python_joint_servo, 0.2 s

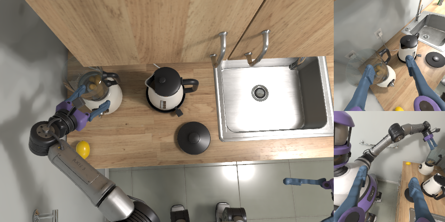R joints 91 25 -25 100 -56 87 9, 329 -68 544, -19 89 -41, 97 11 -22, 100. L joints 133 8 127 54 82 83 -85, 654 457 406, 63 -44 -64, -57 -82 1, 77. Torso joints 288. Camera 456 246 1247, 17 -2 -99, -5 -100 1
right.servo_j([1.593, 0.440, -0.437, 1.750, -0.975, 1.527, 0.150])
right.gripper.move(0.100)
left.servo_j([2.322, 0.147, 2.209, 0.938, 1.432, 1.450, -1.483])
left.gripper.move(0.077)
torso.move(0.288)

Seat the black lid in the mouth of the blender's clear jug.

left.servo_j([2.355, 0.061, 2.215, 1.142, 1.470, 1.541, -1.692])
